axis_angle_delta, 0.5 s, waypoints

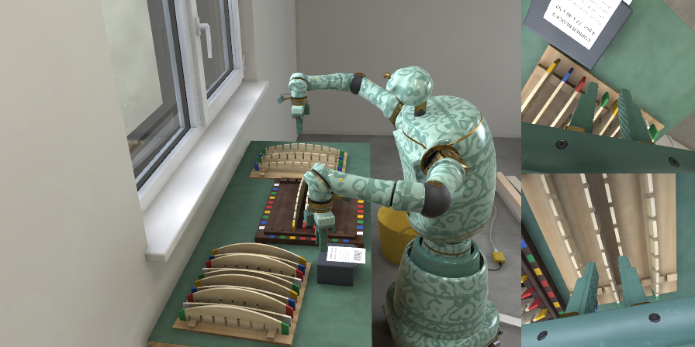R 541 -409 177, 0 0 -100, -20 -98 0, 25. L 534 439 165, -1 1 -100, -20 98 1, 25. Base. Camera 654 1621 1001, 3 -89 -45, -100 0 -6

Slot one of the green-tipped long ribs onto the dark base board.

right position: 0.4 1.4 -11.6; rotation: 0.82 -0.51 0.27 0.4
left position: 0.0 0.0 0.0
